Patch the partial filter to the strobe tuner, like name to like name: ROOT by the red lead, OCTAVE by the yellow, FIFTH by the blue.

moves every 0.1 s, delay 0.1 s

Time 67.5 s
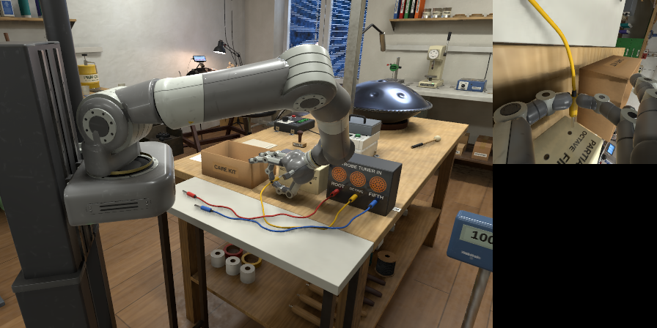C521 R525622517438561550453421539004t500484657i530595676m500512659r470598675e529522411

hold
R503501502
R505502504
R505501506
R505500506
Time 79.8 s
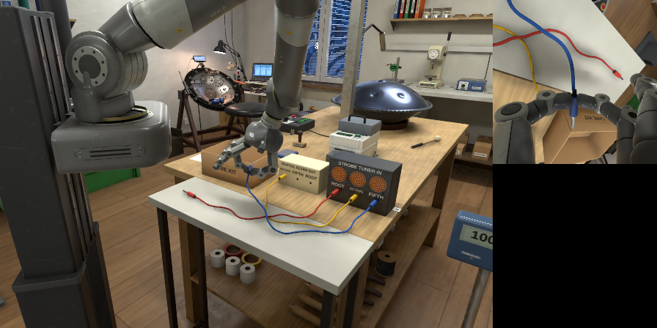C521 R507603494463591520412459524004t500484657i530595676m500512659r470596676e520470412

R530509510499525510500
R527518509499521508500
R524524508499515505500
R521526509500508502500
R520527509
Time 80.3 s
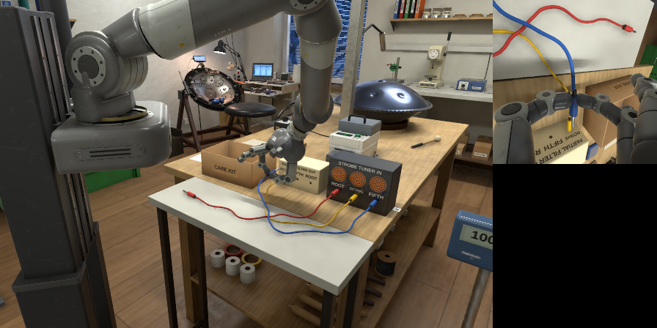C521 R521609498460586532433449554004t500484657i530595676m500512659r470596676e525481410

R519526511
R519523512
R517515514
R514508514
R509504511
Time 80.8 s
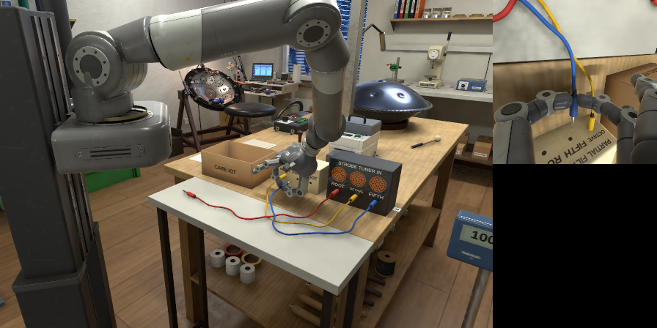C521 R533622505460585533435448555004t500484657i530595676m500512659r470596676e530496418

R506502507
R503500504
hold
hold
R501500500
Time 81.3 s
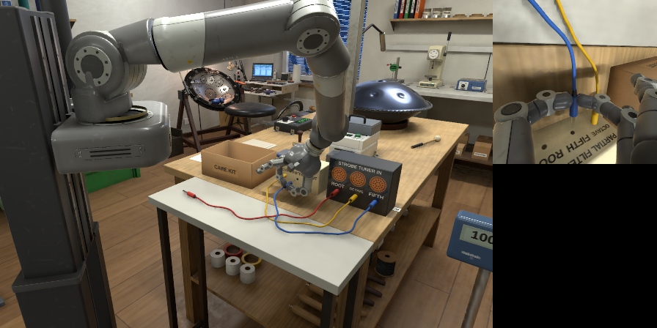C521 R535623508460586533434448555004t500484657i530595676m500512659r470596676e530497420

R503500503
R505500505500499500500
R505500506
R504500506
R505499506
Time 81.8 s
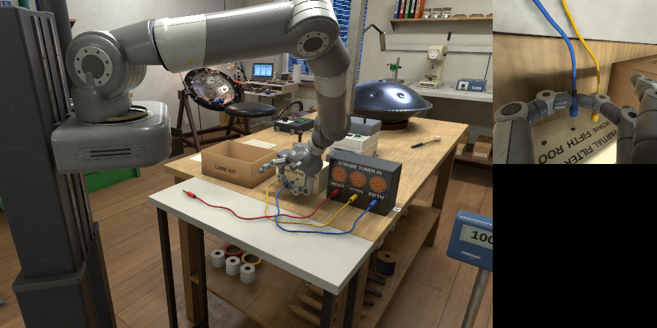C521 R537623511460586533434448555004t500484657i530595676m500512659r470596676e530499422

R505499507
R505500507501500499500
R505500506503499497500
R505499505505499496500
R505499506507499495500
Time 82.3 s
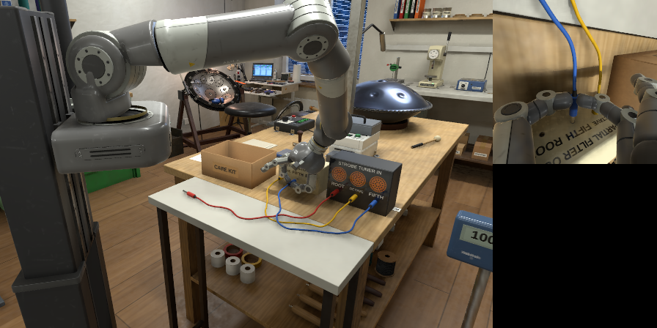C521 R540623514463586535432449552004t500484657i530595676m500512659r470596676e531500422

R505499507507498494500
R506499508508497494500
R506498508508498493500
R507498509507498494500
R508498509505498496500
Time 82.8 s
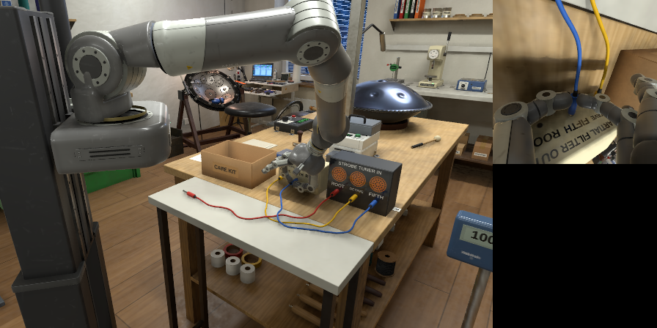C521 R542623516470584545425450543005t500484658i530595676m500512659r470596676e531502417

R507498509
hold
hold
R502498504
R501498502
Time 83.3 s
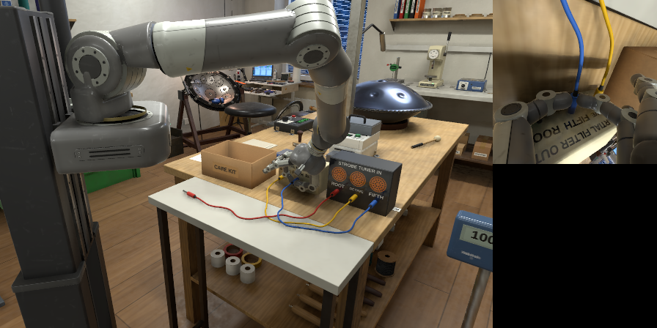C521 R543623517470584546424450542005t500484658i530595676m500512659r470596676e531503417

R500498500
R499498499
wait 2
R499499500t500509495m500486492
R500498500t500500499m500499500
R500496499t500498500m500501500
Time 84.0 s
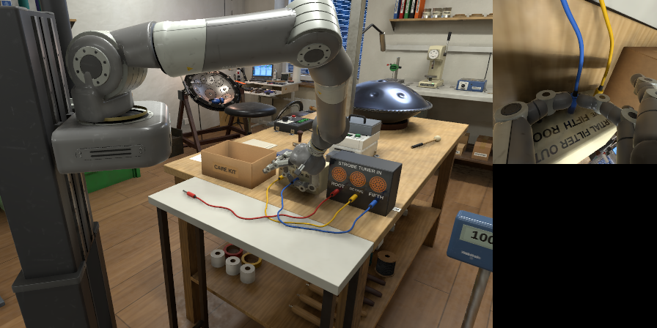C521 R543623517471584546424450542005t500484658i530595676m500512659r470596676e531502416

R500494496t500498500m500503500
R499491492500496498500t500498499m500503499
R498487488499492496500
R495483484498487495500i500513493m500502500r500513493
R489481482497484494500t500497500i500520489m500505501r500517490
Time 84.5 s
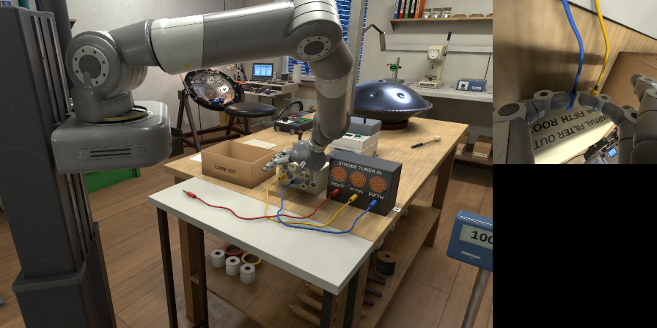C521 R542619514471585544420453537012t500480658i530595676m500515659r470596676e530498414

R474486485497483494500t500497500i500520488r500520487
R460492489497483493500i500515489r500516489
R451497494497483493500i500510492r500512491
R448499496497482494500i500507494r500507494
R447500497496482494500i500504496r500503497
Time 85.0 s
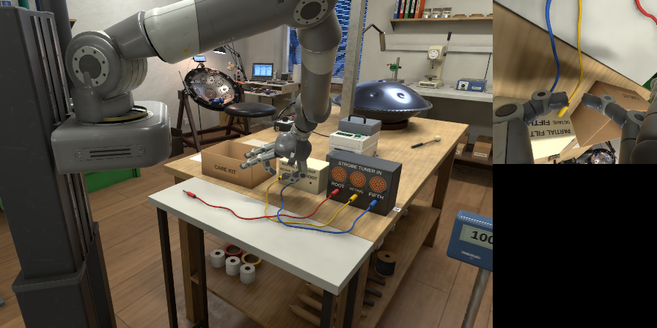C521 R523613507470591529406467508019t500478658i530621660m500520660r470622659e525481418

R447500498497483493500r500504496
R447501499497483493500i500502499r500503497
R447501499497483493500
R447502499497483493500
R446502499497483494500r500503497
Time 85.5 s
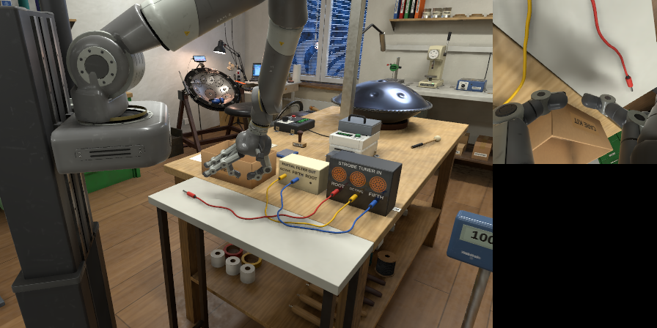C521 R494614506476596515405480478020t500477658i530625656m500520660r470619662e516466440

R447503500497483494500e472483550
R448504499497483493500r500503497e474491547
R450505499497483493500r500503497e474497545
R455508499497483493500r500503497
R467513500497483493500
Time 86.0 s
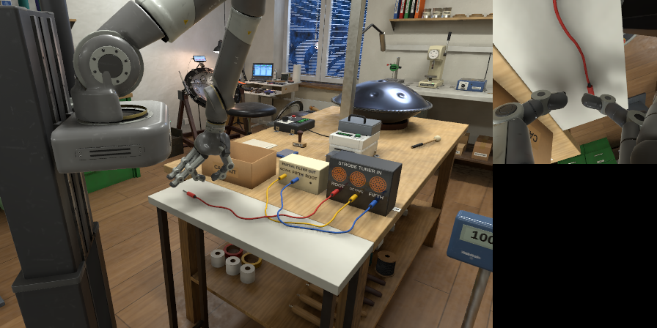C521 R468616506485599504413488452020t500477658i530625657m500520660r470617663e504461462

R479516501497483493500
R490515500498486495500e477507531
R497511500498490496500r500506495
R499505500499495497500
hold
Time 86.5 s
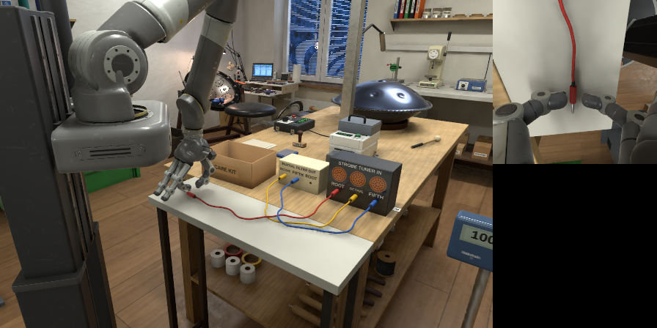C521 R458624506496600496429494429020t500477658i530625657m500520660r470617664e490464482

Rr500505496
Rr500505496
R500501500r500505496
R500507500r500504496
R499512501
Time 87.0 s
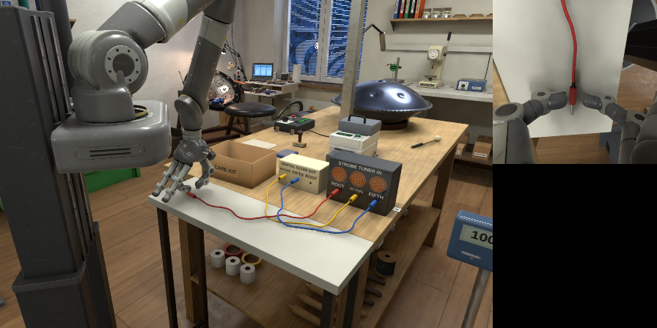C521 R458624506497600496430495429020t500477658i530625657m500520660r470623659e490465483

R499514501r500503497
R500513500500501500500
R500510499
R500507500r500504496
R500504500
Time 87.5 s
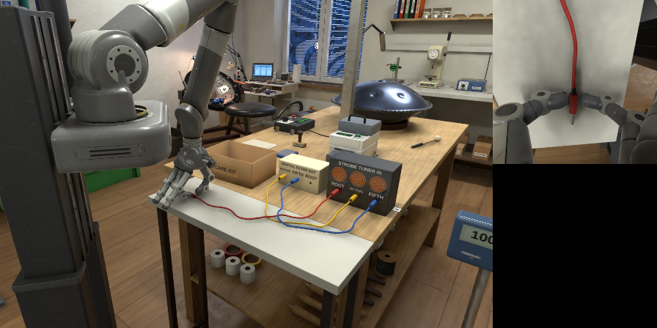C521 R458631506496600496429495430020t500477658i530625657m500520660r470622659e490470487

R500502500t500504500m500496500r500503497
Rt500505500m500495500
Rm500495500r500503497
Rt500504500m500495500
Rm500495500
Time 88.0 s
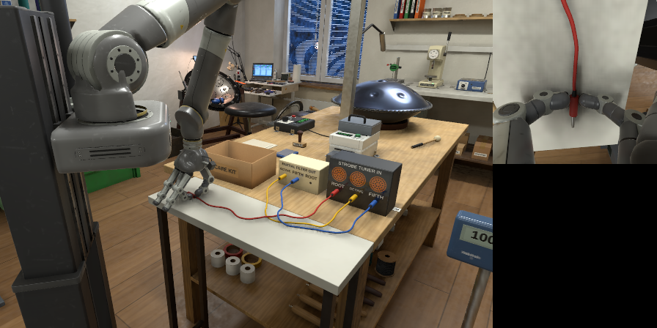C521 R458632506496600496429495430011t500481658i530625657m500516660r470621660e490471488

Rt500501499i500499501m500496498r500503497
Rt500507495i500496503m500486491r500500499
Rt500513491i500493506m500477484r500497502
Rt500515490i500493506m500475483r500494504
R500496500t500516491i500492506m500475484r500495504
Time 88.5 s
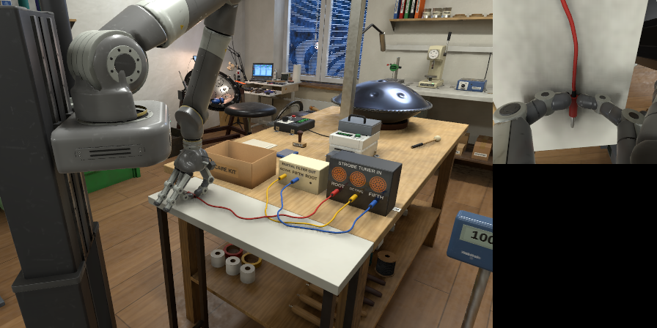C521 R458632506496600496429495430006t500483657i530621660m500512659r470617664e490471488

R500491500t500516491i500492506r500497502
R501485499500504501500i500492506m500475484r500499501
R505481499500509503500i500492505
R515480497500514504500i500492505r500497502
R526481496500517505500r500498501
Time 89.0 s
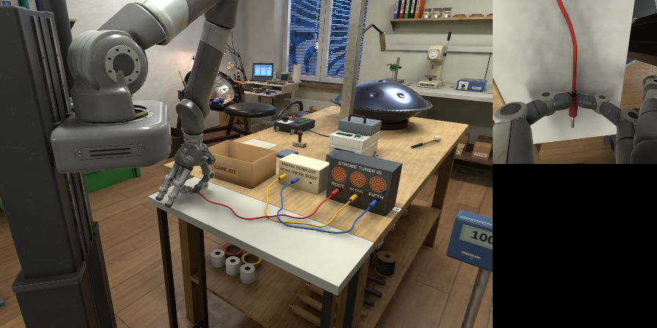C521 R459625506494600497423493437005t500484657i530607670m500512659r470609669e493464479

R538484495499519505500i500494503
R548488493499519505500r500499501
R552492492500519505500i500496502r500496502
R553494492500519505500i500495502r500497502
R553495492500518505500
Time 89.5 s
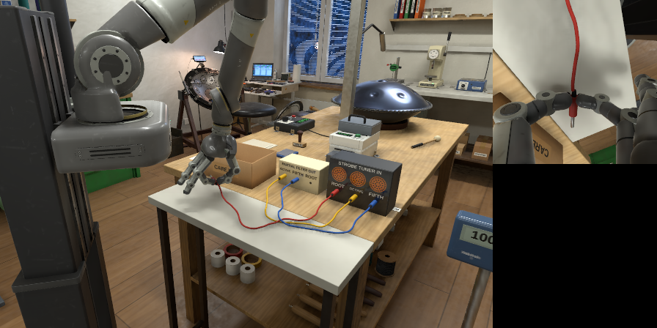C521 R480618503485599500408486464005t500484657i530601674m500512659r470606671e508463458

R553496492500518505500i500496502r500498501
R553498492500519505500i500497501r500499500
R552499492499519505500
R553501493500518504500r500498501
R553505493500518504500r500496502
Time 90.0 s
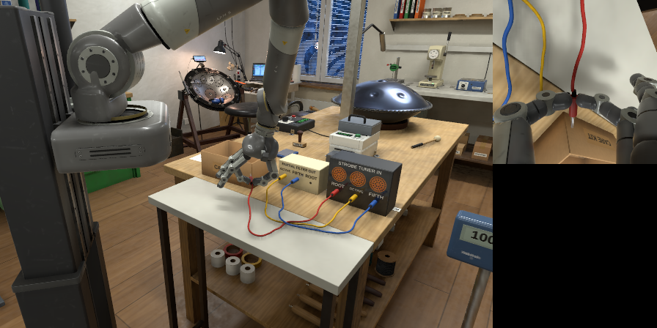C521 R511616498476597507403476502004t500484657i530594676m500512659r470603673e521473430

R552509492500519504500
R550512493500519504500
R543513498500519504500r500498501
R535511503499519504500
R526508508499518504500
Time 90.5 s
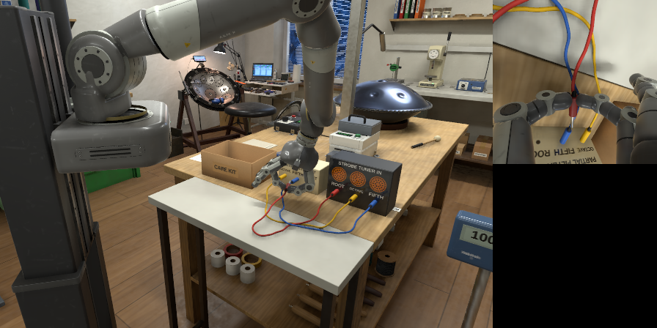C521 R538621495472594516413467536004t500484657i530594676m500512659r470599675e527486422

R518505512500518504500
R511503511500515503500
R506502507500511502500
R503501504
R502500501501502500500
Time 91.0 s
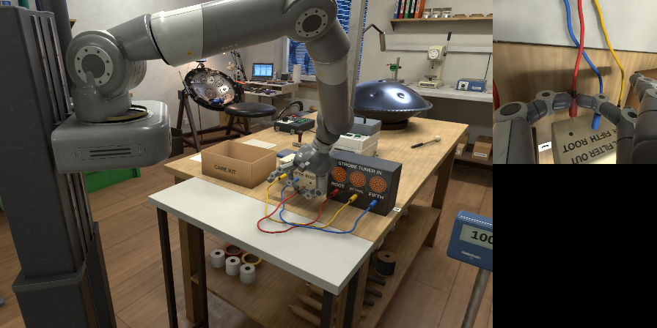C521 R545623500471593523428463559004t500484657i530594676m500512659r470598675e529491422

hold
hold
R501499503
R503499506500499499500
R504500507
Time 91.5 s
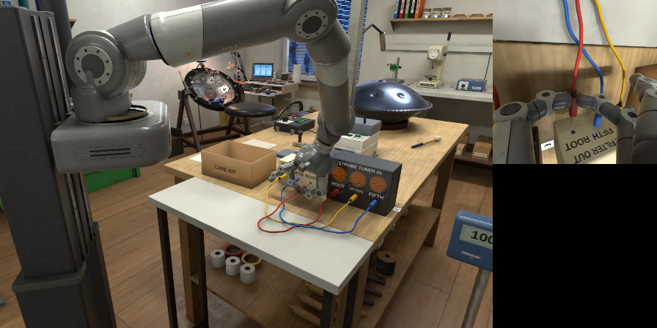C521 R546623501471593524429462559004t500484657i530594676m500512659r470598675e529491423

R504500505
R505500505
R505500507
R504500507501500499500
R505499507502499498500
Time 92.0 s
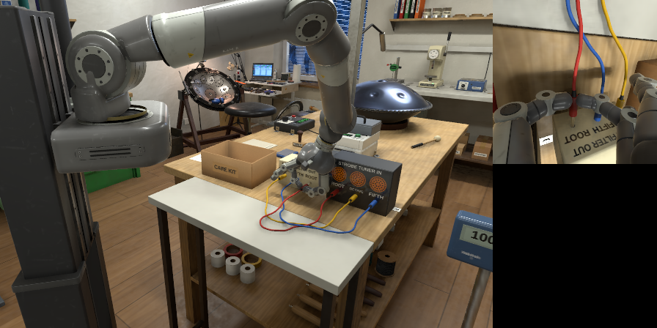C521 R548623504471593524428463558004t500484657i530594676m500512659r470598675e529493425

R505499505504498497500
R505499506506497495500
R505499507507496494500
R505498508508496494500
R506498509508497494500
